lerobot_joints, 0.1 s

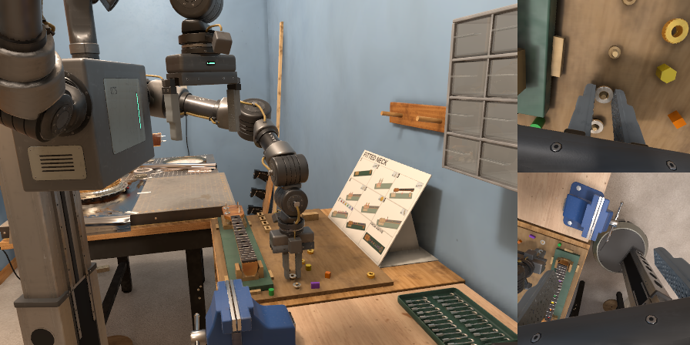R joints 153 39 -125 130 -67 41 -141, 381 -280 1342, 0 0 -100, -70 -72 0, 110. L joints 80 -7 -119 63 -61 2 85, 530 7 911, 0 0 -100, 98 21 0, 20. Torso joints 906. Base. Camera 502 -921 1417, -5 97 -23, 100 4 -4
{"right_j1.pos": 152.5, "right_j2.pos": 39.2, "right_j3.pos": -125.0, "right_j4.pos": 130.1, "right_j5.pos": -67.2, "right_j6.pos": 40.7, "right_j7.pos": -141.4, "right_grip.pos": 100, "left_j1.pos": 79.5, "left_j2.pos": -6.5, "left_j3.pos": -118.7, "left_j4.pos": 63.3, "left_j5.pos": -60.7, "left_j6.pos": 2.5, "left_j7.pos": 85.4, "left_grip.pos": 18, "t1.pos": 906.1, "forward.pos": 0.0, "left.pos": 0.0, "turn_left.pos": 0.0}

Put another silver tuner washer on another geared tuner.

{"right_j1.pos": 152.6, "right_j2.pos": 39.2, "right_j3.pos": -125.0, "right_j4.pos": 130.2, "right_j5.pos": -67.2, "right_j6.pos": 40.7, "right_j7.pos": -141.3, "right_grip.pos": 100, "left_j1.pos": 80.7, "left_j2.pos": -5.8, "left_j3.pos": -117.7, "left_j4.pos": 65.4, "left_j5.pos": -61.7, "left_j6.pos": 2.3, "left_j7.pos": 86.4, "left_grip.pos": 0, "t1.pos": 906.2, "forward.pos": 0.1, "left.pos": 0.0, "turn_left.pos": 0.0}
